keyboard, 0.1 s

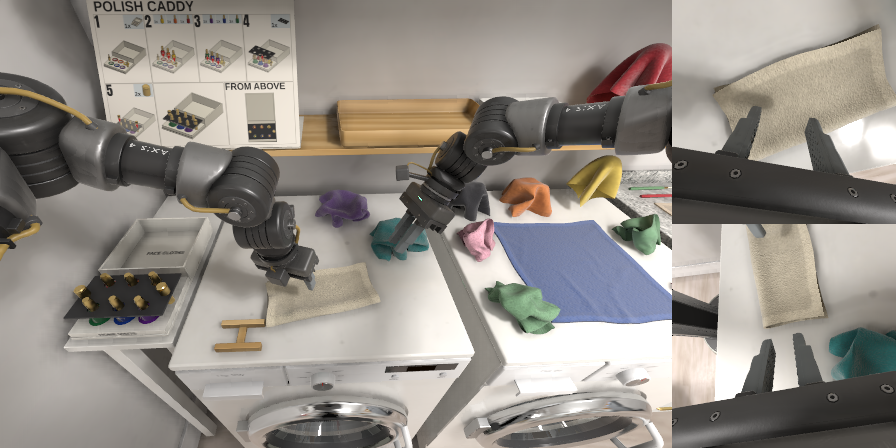R 133 427 426, -48 85 -22, -25 10 96, 22. L -81 484 370, 13 96 24, 94 -5 -33, 51. Base. Head -3 41. Camera 557, 0 66 75, 100 0 0

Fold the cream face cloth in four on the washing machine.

L> d6 f3 w1 q4
